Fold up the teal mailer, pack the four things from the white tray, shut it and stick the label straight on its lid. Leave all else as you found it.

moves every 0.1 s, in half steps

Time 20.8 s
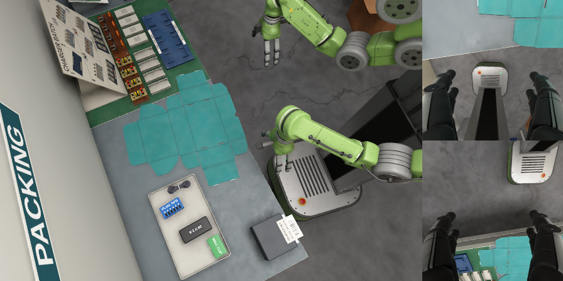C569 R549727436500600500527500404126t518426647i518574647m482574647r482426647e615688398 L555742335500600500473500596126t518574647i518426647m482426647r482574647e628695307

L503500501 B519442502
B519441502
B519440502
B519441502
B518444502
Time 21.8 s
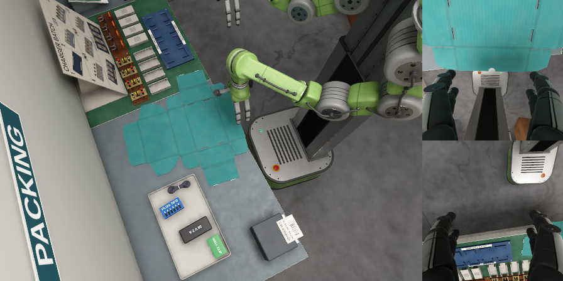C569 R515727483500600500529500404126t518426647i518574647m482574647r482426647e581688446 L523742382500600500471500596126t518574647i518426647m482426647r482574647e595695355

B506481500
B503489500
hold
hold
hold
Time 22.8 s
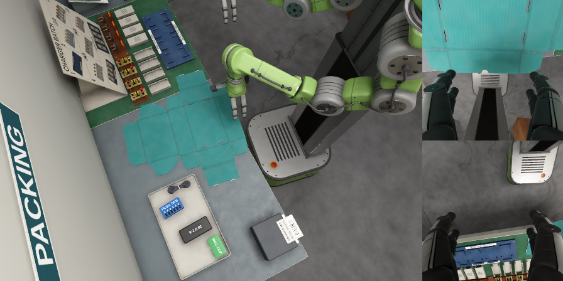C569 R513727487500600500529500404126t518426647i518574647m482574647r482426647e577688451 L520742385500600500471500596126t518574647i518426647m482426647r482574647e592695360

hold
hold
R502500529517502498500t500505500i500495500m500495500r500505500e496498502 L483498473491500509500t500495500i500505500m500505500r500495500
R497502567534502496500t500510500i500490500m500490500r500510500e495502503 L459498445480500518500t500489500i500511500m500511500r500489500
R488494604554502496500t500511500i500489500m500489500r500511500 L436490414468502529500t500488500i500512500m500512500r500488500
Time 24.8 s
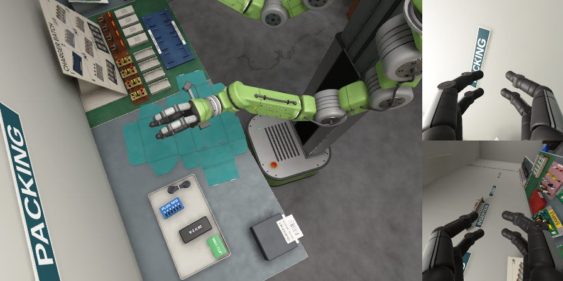C569 R437670510421483558497597525042t518468646i518526646m482526646r482474646e559701455 L466666326417468454462593505034t518529646i518479645m482479645r482521645e594702354

R419486366521438505500 L477470562417532485500t500496499i500505499m500505499r500495498
R429498363518438500500 L478500564420530477500t500498501i500494502m500494502r500506502
R448508373514444497500i500501500m500501500 L483530552431524473500
R466514385511450494500e496404497 L488546541439520471500r500505501e503508496
R474526383509450491500 L493562533441520466500i500498500m500498500
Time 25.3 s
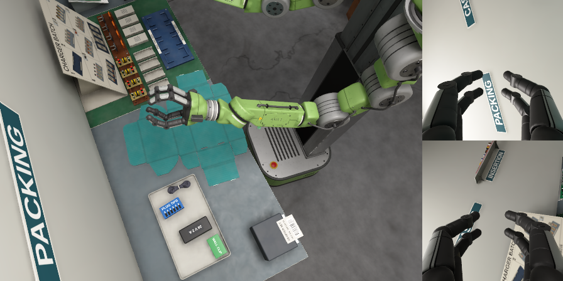C569 R420671476403480511484593533044t518470646i518530647m482530647r482470647e557688454 L460671341404472496478584451036t518526647i518475647m482475647r482525647e596705353

R477542367509444484500 L495590521438518456500
R486558360511440478500 L505620504435516446500
R498568360511440474500e477478499 L517634482438512440500
R512580366512440467500 L532638462442506438500
R528590374513442461500e476500497 L544634447449502439500
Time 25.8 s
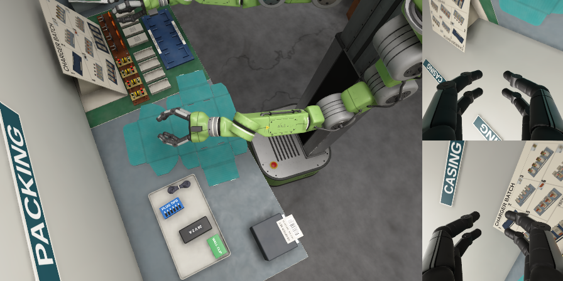C569 R418690439409504459489593534044t518470646i518530647m482530647r482470647e552676453 L464707338404526508506549413036t518526647i518474647m482474647r482526647e598703351

R542594384514446458500e476500497 L557622433455498440500
R555604398517448455500 L568610423459494440500
R567606414519450451500e473498496 L568596427465492448500
R583614431525454446500e477510494 L555586446477494462500
R581608452525460450500 L539572463486494474500
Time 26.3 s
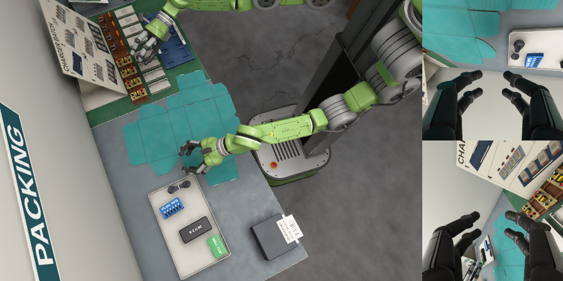C569 R436720414445547431511586549044t518470646i518530647m482530647r482470647e547677452 L480735320424564490524513404036t518526647i518474647m482474647r482526647e600703351

R564596475520472462500 L532568471489494479500
R545586492516482471500 L533570473490496481500
R540582499515486476500 L533570473489496483500
R538576498513488482500 L528558476490496485500
R533568498511488483500 L518530486
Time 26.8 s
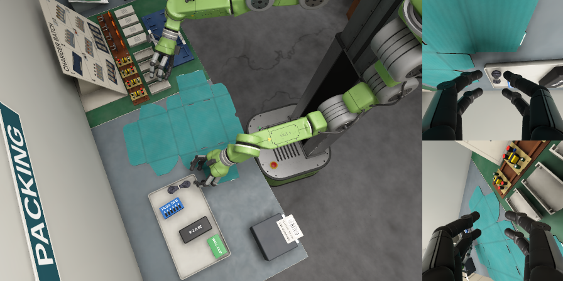C569 R448743412469566431522575562044t518470646i518530647m482530647r482470647e541677451 L488753312436574481528500404036t518526647i518474647m482474647r482526647e601705351

R527556499510490485500 L507506496
R520536499507494492500
R513520500504498495500
R504506500
hold
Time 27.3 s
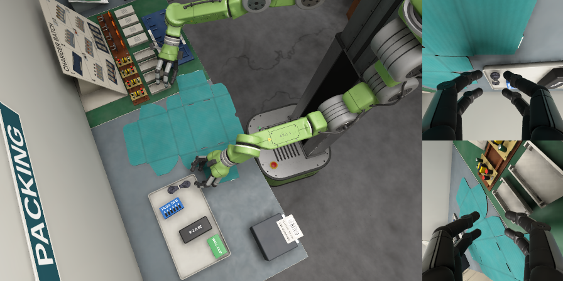C569 R452751412476571433524571567044t518470646i518530647m482530647r482470647e538678451 L488753312436574481529500404036t518526647i518474647m482474647r482526647e601705351

hold
hold
hold
R503498501
R504496500
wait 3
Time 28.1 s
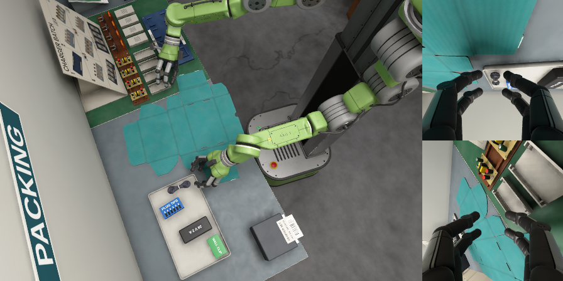C569 R452751412476571433524571567044t518470646i518530647m482530647r482470647e539678450 L488753312436574481529500404036t518526647i518474647m482474647r482526647e601705351

R523502508e520510503 L502508499
R546506514e545522503 L502516499
R556512515e554532503 L502520499e497502499
R553514515e549532503 L502520499e497496499
R550528514e540524503 L502526499e495500498
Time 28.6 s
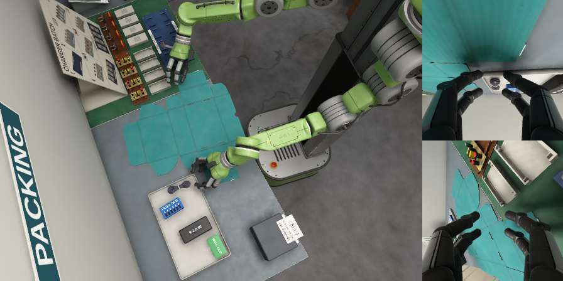C569 R463754415476571434524571567044t518470646i518530647m482530647r482470647e550684451 L488758312436574481529500404036t518526647i518474647m482474647r482526647e601705351

R545538512499498498500e529518503 L505530502e500506500
R526526506500494500500 L519520506500496500500e514506506
R510508502500492500500 L534510509500492500500e529504512
R504502500500490500500 L542510511501490497500e537502514
R504502498500490500500 L546510514501490497500e539502513
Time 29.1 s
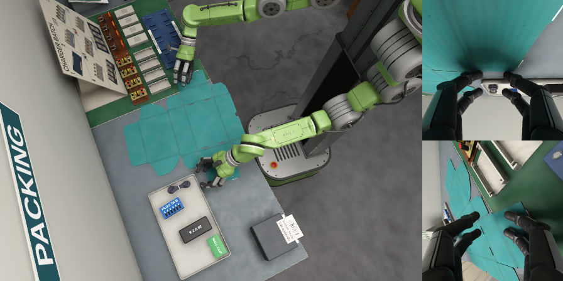C569 R468758416480571432519571568043t518470646i518529646m482528646r482470647e552686452 L494760314437574477534500406036t518526647i518475646m482474647r482526647e605706352

R502500499500490500500 L548510513499492498500i500499501e540500515
R502498499499492498500i500502500m500502500 L546506514498494496500e539500513
R495480496m500503500 L534488518497500495500
R489462492500498500500i500503500 L525468525492508493500
R482458487499498503500i500501500m500501500 L526460545484524491500
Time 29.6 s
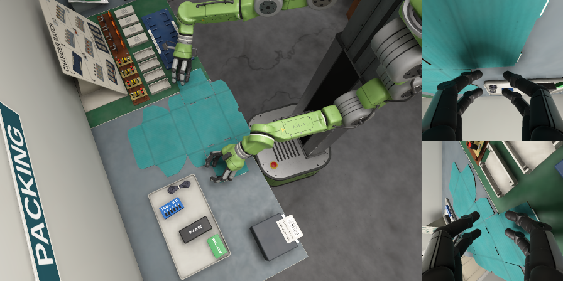C569 R466753415484571431516571569045t518470646i518531646m482531646r482470647e549684452 L502756319439575474533495406036t518526647i518474647m482474647r482526647e614705355

R477470483495500503500 L538472566475538484500
R470482478493500504500i500499500m500499500 L549488583469548480500
R463492472491500505500 L556496592464556479500
R461498469491500505500 L558500596462560475500
R461498469491500505500 L555498595462558475500
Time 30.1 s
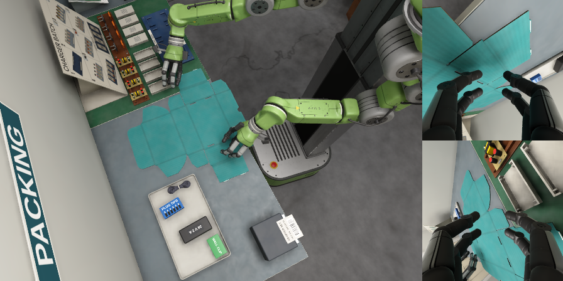C569 R457750408482565426514576564044t518470646i518530646m482530646r482470647e541683451 L516754342443579478483463409036t518526647i518474647m482474647r482526647e628702354

R461500469491500505500 L557498594464558476500
R459498470491500505500 L558500596464558476500
R462498471491500505500 L556504597463556477500
R462498471489500506500 L553506594465554480500
R461500469491500505500 L546516586467548486500
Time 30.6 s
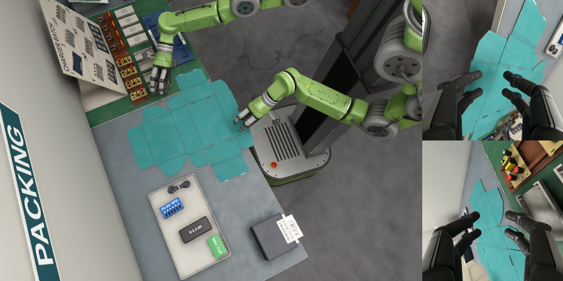C569 R445750400480557420510582556044t518470646i518530646m482530646r482470647e529682449 L531754367448582478436445447036t518526647i518474647m482474647r482526647e631699343

R463498472491500505500 L538528575471540493500
R477498483 L523536556480528497500
L512540535488518499500
L506530520496510500500
L505518509498504501500
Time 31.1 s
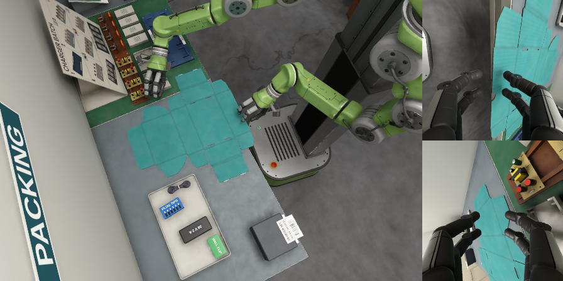C569 R441750397479554419509584554044t518470646i518530646m482530646r482470647e523681448 L535763378444580477427440469036t518526647i518474647m482474647r482526647e625701340

L503508505500502500500
L501502502
hold
L502498499
R502500499 L499500498
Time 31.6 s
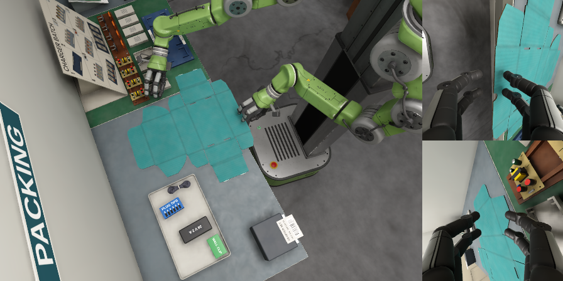C569 R441750397479555419509584554044t518470646i518530646m482530646r482470647e523681448 L535764379444580477426440469036t518526647i518474647m482474647r482526647e625701340

R501504493 L485506492
R498508488 L467512488500502500500
R495510487500502500500 L458510486
R495510487 L460502485
R498506492 L476480490
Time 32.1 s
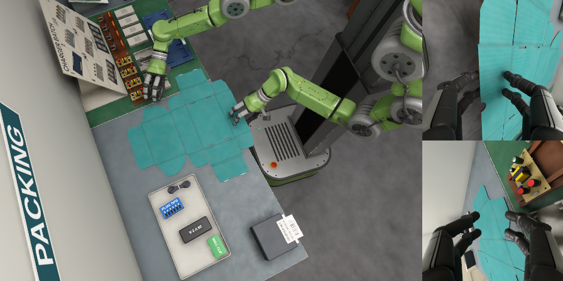C569 R439753394479554419509584554044t518470646i518530646m482530646r482470647e520681447 L526765375445580477426440470036t518526647i518474647m482474647r482526647e623703345

Re518532500 L492456498
Re521532500 L499440498
L496432497
L494428497
R502498499 L491426496
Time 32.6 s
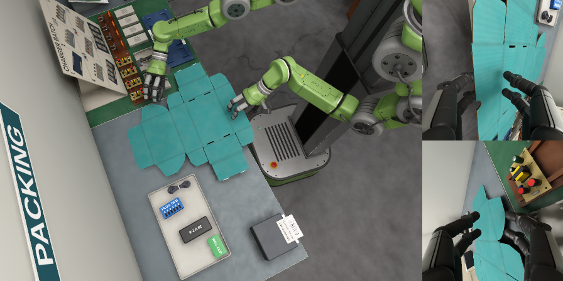C569 R440753394479554419509584554044t518470646i518530646m482530646r482470647e521682447 L524748375444580478426440470036t518526647i518474647m482474647r482526647e623700345

L490426494
Re514522501 L490426494
Re513522500 L491426496
R504498498 L492430498
R501502481 L496454497
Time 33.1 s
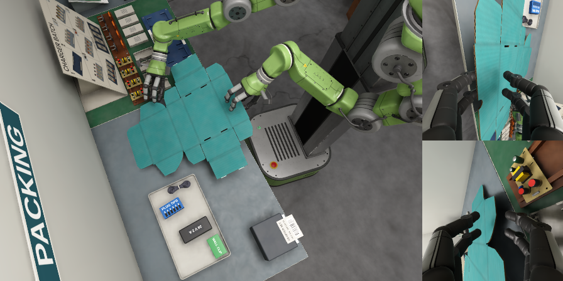C569 R439753393479555419509584554044t518470646i518530646m482530646r482470647e522685447 L521729374444580478426440470037t518526647i518474647m482474647r482526647e620698348

R502508465
R504512457
R503512455 L502506499
R501510456 L508538502
R504508461 L514572504
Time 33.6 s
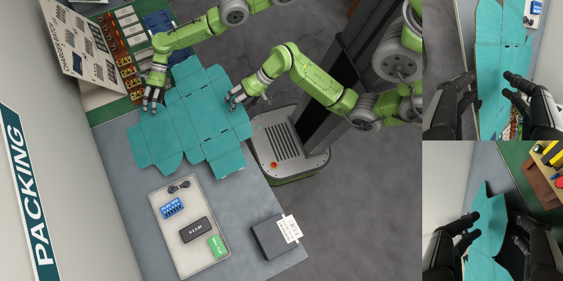C569 R439757382479554419509584554044t518470646i518530646m482530646r482470647e519684441 L522734374444580477426440470037t518526647i518474647m482474647r482526647e620698348

R505504475 L516588505
L515588508
L516586505
L515584503
Rm500502501 L511578503i500501499
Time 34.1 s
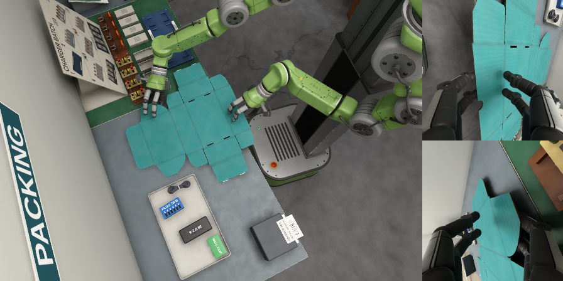C569 R439757379479555419509584554044t518470646i518530646m482528646r482470647e519683440 L525758375444580477426440470037t518526647i518474647m482474647r482526647e623701345

Rm500503501 L513564502
L529530507
L543496513
Rm500504500 L532468508
L505454497498500501500t500497500i500502500m500503500r500497500
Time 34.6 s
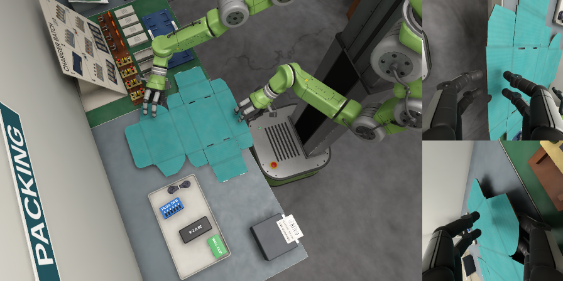C569 R439757379479555419509584554044t518470646i518530646m482529647r482470647e519683440 L532760377444580477426439470035t518526647i518475646m482474647r482526647e625701341

Rm500504500 L470462482499500503500t500495500i500504500m500505500r500495500
L441478470498500505500t500495500m500505500
L425492465497500506500t500495500i500504500m500505500r500495500
L421502463497500506500t500495500i500504500m500505500r500495500
Rm500504500 L434512470497500506500t500495500i500504500m500505500r500495500
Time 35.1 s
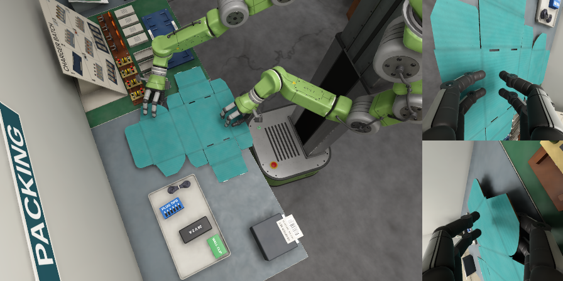C569 R439757379479555419509584554044t518470646i518530646m482529646r482470647e519683440 L514757369441577476429436471022t518518647i518480646m482481647r482519647e621703348

R507496501497498504500 L454520477498500505500t500495500i500504500m500505500r500495500
R527480499485484524500m500505501 L478530489t500495500i500504500m500505500r500495500
R547464500473470544500m500505501 L496532497t500495500i500504500m500505500r500495500
R560454502469462553500m500501500 L505524502t500495500i500503501m500504500r500495500
R560452506470458554500t500498500i500501500m500499500r500499500 Lt500495500i500501502m500502501r500495500
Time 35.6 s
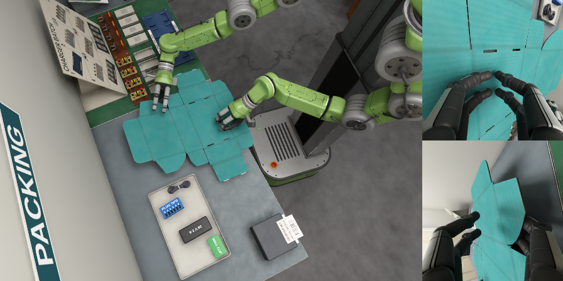C569 R449749379484534407471588537046t518470646i518532647m482534647r482470647e526690443 L510762367439576476430435472002t518510647i518492644m482493645r482512647e618704351

R563462512475456552500 Lt500495500i500499503m500501502r500495500
R564468513480454552500t500496500i500501500m500500499r500496500 Lt500495500i500500502m500500502r500495500
R568472516484454554500i500500499 Li500499503m500500503r500495500
R568476518484454554500t500497500i500500499m500499499r500496500 Li500500502m500500502r500494499
R566482521486454555500t500496500i500501500m500499499r500495500 Li500497501m500498501r500497498
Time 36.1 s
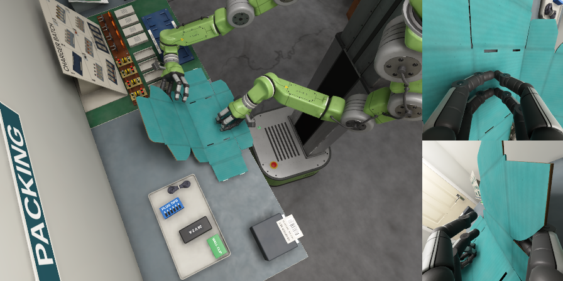C569 R465740384512518402423563502056t518466646i518537646m482540647r482466647e525692447 L510762367440576476430435472000t518508648i518496645m482497646r482509648e618705351

R562488523489454556500i500501500 Lt500493497i500502499m500503498r500492496
R559494525490456558500 Lt500492497
R557500526490456558500t500496500i500502500m500497500r500496500 Lm500502499
R554506525491458559500i500503500m500497500 Lt500494497i500501500r500492497
R552514525494460560500m500496500 Li500501500
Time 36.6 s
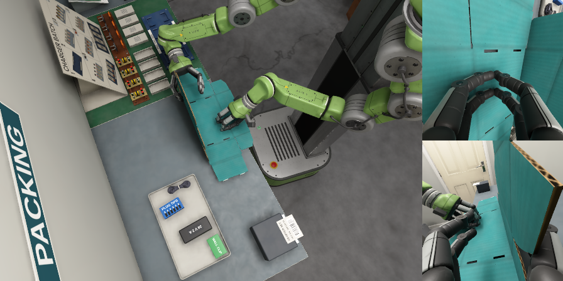C569 R481741392538525411407512464065t518460646i518541646m482544646r482460647e527693448 L510762367440576475430435471000t518507648i518496645m482497645r482508647e618705351

R547520525494462560500m500494500 Li500501500r500493497
R544524524493464558500t500497500i500503500m500496500r500496500 Lt500495497i500500499
R539528522493468556500t500497500i500502500 Li500499500m500502500
R535530520495470555500 Lm500501499
R529528516496474548500m500495500
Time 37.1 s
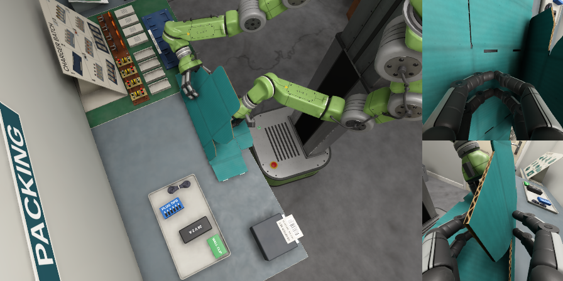C569 R491749398544544422430464439070t518457646i518543646m482546646r482457647e537699448 L510762367440576476430435471000t518507647i518496644m482496645r482508647e618705351

R525526514497478540500m500494500 Lt500496498r500494497
R516518509499486528500m500493500
R510510506500492516500
R505504502499496507500
Rm500494500 Lt500496498i500499500m500501500
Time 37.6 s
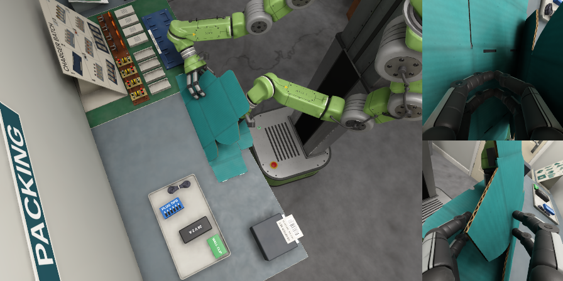C569 R494752400542552426444451434070t518457646i518543646m482544647r482457647e543703448 L510762367440576475430435471000t518507647i518495644m482496645r482508647e617705351

Lr500495498
hold
R499496498502502495500t500497500i500503500m500496500r500497500 Li500498501
R484482488503516476500 Lt500497498
R465464478505532454500m500497500r500498500
R456458473507538444500m500498500
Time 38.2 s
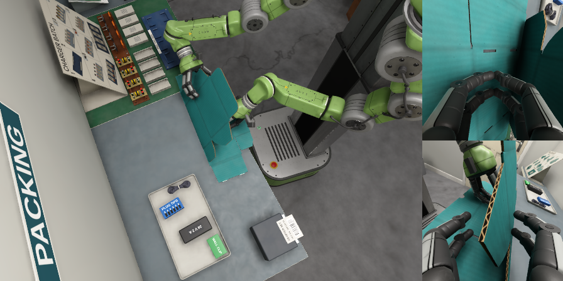C569 R489747397542544420425467443075t518454646i518546646m482543647r482454647e539700448 L510762367439576476430435471000t518508646i518496644m482496645r482508647e618705351

R453460471507540442500m500499500 Lm500500499
R450470470507542442500m500499500
R446478472508544443500m500501500
R443484474508544448500m500502500 Lr500496498
R440486480509544452500m500503500 Li500497501
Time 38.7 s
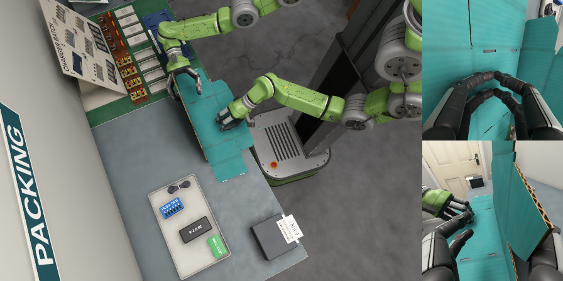C569 R474740390528531409404517476076t518454646i518546646m482544647r482454647e529694448 L510762367440576475430435471000t518508646i518496644m482496644r482508647e618705351

R439492496509540461500
R440496519511532474500
R450494547512516493500m500501500 Lt500497499
R464492569515502510500
R475492581514494522500
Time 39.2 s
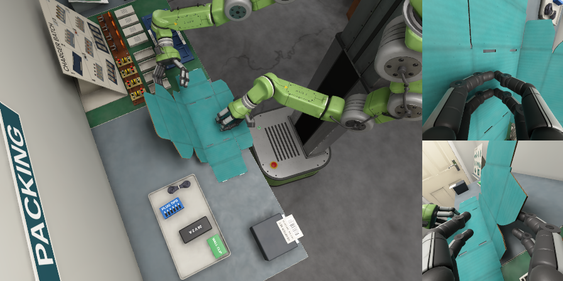C569 R461739401515538409404528496076t518454646i518546646m482545647r482454647e524689452 L510762367440576475430435471000t518508646i518495644m482496644r482508646e618705351

R483490582513486529500t500503500i500497500m500497500r500502500 L503506496m500499500
R499486562515470540500t500509500i500491500m500492500r500508500 L506490494502502495500t500504499i500491502m500493501r500502499
R516482534513456550500t500512500i500488500m500488500r500512500 L513472495504502491500t500515500i500482503m500483502r500513500
R526480520513448554500t500512500i500488500m500488500r500512500 L533466503503500494500t500521500i500478502m500478502r500521501
R529480516514446556500t500512500i500488500m500488500r500512500 L558472510502500495500m500482501
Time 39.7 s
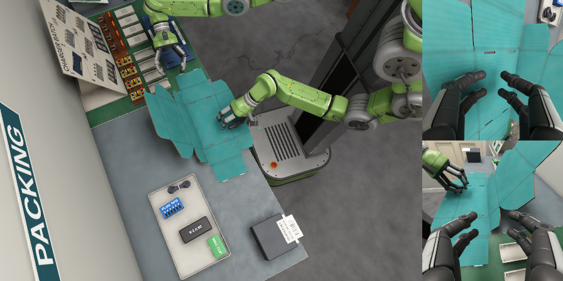C569 R462736414524557422407489464050t518467646i518534646m482534647r482466647e523687455 L515757367444579477426439471031t518524646i518477646m482478646r482522647e620703350

R530480518514446556500t500512500i500488500m500488500r500512500 L577482518t500508500i500491500r500510500
R530482518513446554500t500512500i500488500m500488500r500513500 L586492520t500501500i500497500m500497500
R531486506515444553500t500511500i500488500m500488500r500513500 L580502518i500500501r500500499
R535492488517444552500t500504499i500495499m500494498r500506498 L567514514i500501500r500499500
R541502467519444549500t500513495i500481493m500480492r500520492 L543534509t500499500
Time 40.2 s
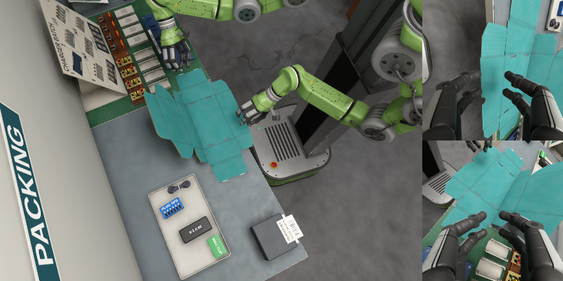C569 R471733416523580445451460422020t518483646i518518646m482518646r482482646e531691450 L534758372444580478426440471040t518528646i518472647m482472646r482527646e630699339

R547508448522444545500t500502500i500497500m500497500r500503500 L522546502m500501500
R552512436524442544500t500507498i500490497m500490497r500510497 L503544496t500499500i500501500
R552514431524442544500t500495503i500506504m500506504r500493504 L487532493
R551518430523446542500r500495502 L490518494t500499500i500501500m500501500r500499500
R546522430520450537500t500496502
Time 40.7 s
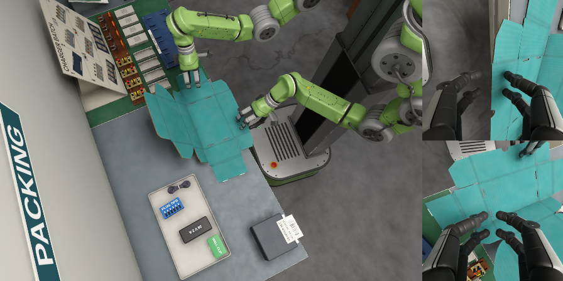C569 R483738399508596474513473405014t518485646i518515647m482514646r482486646e547701439 L534766371444580478426440471037t518527646i518473647m482473646r482527647e629701340

R534532428514460526500m500503501
R521542425507470517500i500501500
R507554433500480509500
R500564445496490502500
R500568466497496499500
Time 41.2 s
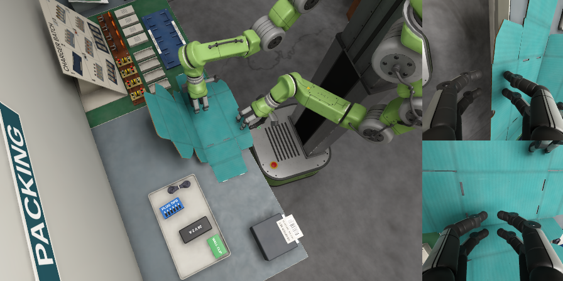C569 R486752382503598480536480409016t518484647i518516647m482516647r482485646e551705432 L534766371444580478426440471037t518526646i518473647m482474646r482526647e629701340

R500566484
R502554495
R503538501
R501522502
R503516501
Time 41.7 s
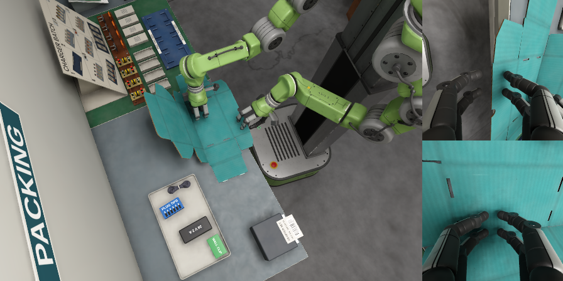C569 R486762380502598480537480409014t519487645i518516647m482516647r482484646e551706431 L534766371444580478426440471037t518526646i518473647m482474646r482526647e629701340

R503516501t500497502
hold
Rt499495503
Rt499494503
Rt499493504
Rt499492504
hold
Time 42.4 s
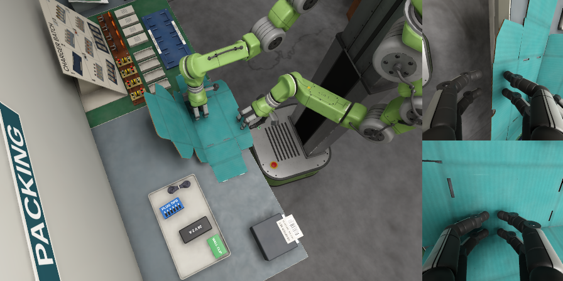C569 R486762381502598480537481409013t519487645i518516647m482516647r482484646e551706431 L534766371444580478426440471037t518526646i518473647m482474646r482526647e629701340

Rt499491504 L497500499
hold
Rt498490504
R504516500497500499500
Rt498489504
L494500497
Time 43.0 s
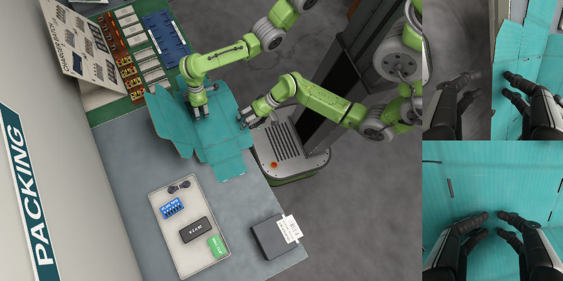C569 R486762380503598480537481409014t518486645i518516647m482516647r482484646e551706431 L534766371444580478426440471037t518526646i518473647m482474646r482526647e629701340

L481500490
Rt499489505 L471500488
Rt499488505 L468500487
L476488490
L487466493
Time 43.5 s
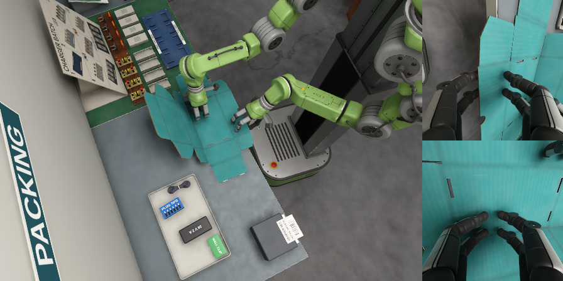C569 R486762380503598480537480409015t518486646i518516647m482516647r482484646e551706431 L528765368444580478426440471037t518526646i518473647m482474646r482526647e628702344

Rt499487504 L488452495
L483450493
L472452490i500502500
Rt499486504 L464456488
L455462488i500506499m500506499
